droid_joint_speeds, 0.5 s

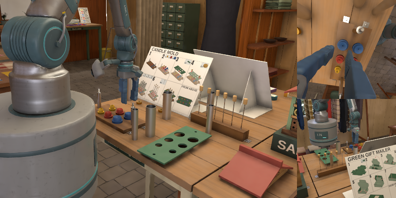R joints -47 42 117 1 22 -64, 354 348 102, -1 0 -100, -94 -35 1, 36. Torso joints 283. Base. Camera 60 -791 522, 31 89 -33, 95 -32 3

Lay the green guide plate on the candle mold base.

[0.47, 0.05, -0.18, 0.00, 0.12, 0.50, 0.60, 0.000, 0.000, 0.000, 0.000]
